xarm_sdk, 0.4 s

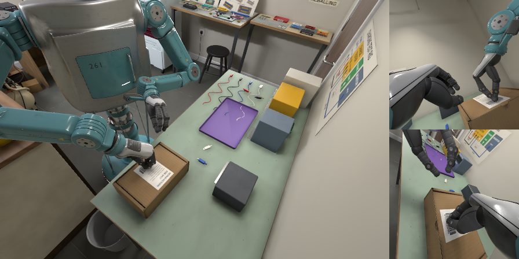R 529 -38 87, 1 0 -100, 43 90 0, 0, tips 14 47 122, 22 49 125, 6 49 125. L 454 58 144, 78 -29 -56, -63 -23 -74, 14, tips 16 -32 124, 22 -61 125, 4 -61 125. Base. Camera 876 -109 644, -53 41 -74, 55 83 7
right.set_servo_cartesian([529.4, -37.8, 87.0, 180.0, 0.3, 154.7])
right.set_gripper_position(0)
right.move_thumb(14.2, 46.7, 122.1)
right.move_index(22.0, 49.1, 124.8)
right.move_middle(5.9, 49.1, 124.6)
left.set_servo_cartesian([454.4, 58.0, 144.1, -127.0, -21.3, -95.2])
left.set_gripper_position(126)
left.move_thumb(15.6, -31.8, 124.5)
left.move_index(21.5, -61.0, 125.0)
left.move_middle(3.7, -61.1, 125.1)
base.move(0.0, 0.0, 0.0)

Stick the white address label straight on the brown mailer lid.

right.set_servo_cartesian([528.5, -37.6, 80.5, 180.1, 0.2, 154.8])
right.move_thumb(13.9, 43.2, 121.6)
right.move_index(22.2, 49.7, 125.1)
right.move_middle(3.0, 51.3, 125.8)
left.set_servo_cartesian([454.6, 57.9, 144.1, -127.0, -21.3, -95.2])
left.move_thumb(15.4, -31.8, 124.4)
left.move_middle(3.6, -61.3, 125.2)
base.move(0.1, 0.1, 0.0)
